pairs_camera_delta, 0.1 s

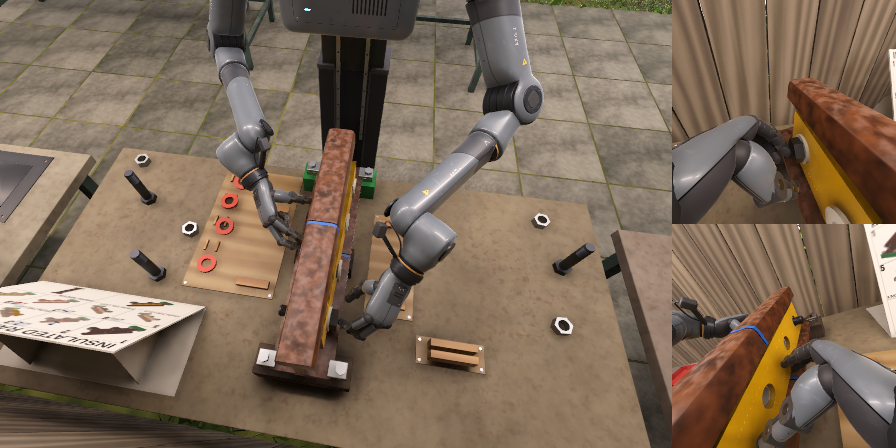R -74 -6 798, 86 35 37, -18 89 -42, 94, tips 17 -10 123, 28 98 126, 6 104 125, -13 40 66. L 27 175 689, -60 34 72, 14 -85 51, 34, tips 17 -21 124, 26 -72 124, 6 -72 125, -13 -40 67. Base. Camera 795, 0 -51 -86

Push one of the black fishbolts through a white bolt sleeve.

R: position x=+10 y=-1 z=+1 rotation rx=+0.3 ry=-1.0 rz=-1.8 grip=-15 thumb thumb_x=+0 thumb_y=+0 thumb_z=+0 index index_x=-1 index_y=-11 index_z=+2 middle middle_x=+0 middle_y=+0 middle_z=+0 ring ring_x=+0 ring_y=+0 ring_z=+0 | L: position x=-1 y=-1 z=+1 rotation rx=+0.1 ry=+0.0 rz=+0.4 grip=+1 thumb thumb_x=+0 thumb_y=+0 thumb_z=+0 index index_x=+0 index_y=-1 index_z=+1 middle middle_x=+0 middle_y=-1 middle_z=+0 ring ring_x=+0 ring_y=+0 ring_z=+0 | base forward=+0 left=+0 turn_left=+0.0
